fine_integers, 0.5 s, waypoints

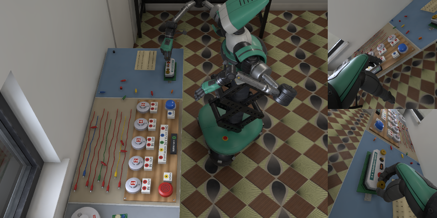R 454 -190 68, -1 -1 -100, 54 84 -1, 18, tips 16 32 124, 24 64 125, 6 66 126, -10 42 57, -22 41 51. L 358 376 245, 0 0 -100, -97 26 0, 96, tips 15 12 123, 21 -106 124, 4 -106 125, -13 -107 122, -28 -104 102. Base. Camera 789 1502 1563, -10 -63 -77, -98 20 -4
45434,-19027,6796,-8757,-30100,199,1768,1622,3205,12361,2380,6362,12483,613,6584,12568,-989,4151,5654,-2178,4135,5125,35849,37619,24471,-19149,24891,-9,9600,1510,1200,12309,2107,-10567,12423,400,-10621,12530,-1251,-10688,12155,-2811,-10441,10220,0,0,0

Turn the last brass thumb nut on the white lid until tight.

45428,-19014,6712,-20912,-23437,211,276,1667,4454,11963,2252,5658,12278,563,5436,12144,-959,4149,5642,-2141,4138,5112,35865,37523,24509,-19141,24882,6,9600,1510,1198,12309,2107,-10567,12423,400,-10621,12529,-1251,-10688,12155,-2811,-10441,10220,9,-13,-5
